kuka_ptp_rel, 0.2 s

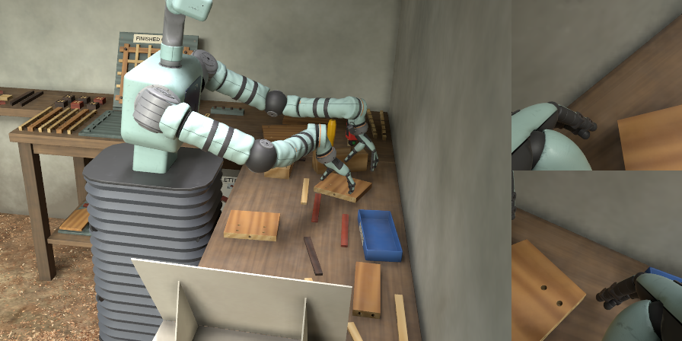R joints 74 13 -66 68 65 -81 116, 562 96 69, -12 35 -93, 95 -21 -21, 81, tips 13 -11 103, 18 88 104, 3 90 105. L joints 59 33 -26 59 70 -98 59, 635 258 76, -31 -10 -94, -93 -15 32, 81, tips 13 10 103, 18 -89 104, 3 -90 105. Torso joints 238. Base. Camera 566 -1661 893, -14 90 -41, 99 16 2

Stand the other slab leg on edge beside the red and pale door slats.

R: PTP_REL {A1 -0.64, A2 -1.32, A3 -0.49, A4 -2.23, A5 -1.44, A6 1.88, A7 -0.91}
L: PTP_REL {A1 -0.69, A2 -0.62, A3 -0.49, A4 -0.73, A5 -1.22, A6 1.94, A7 -0.75}
L: GRIP(80.2)
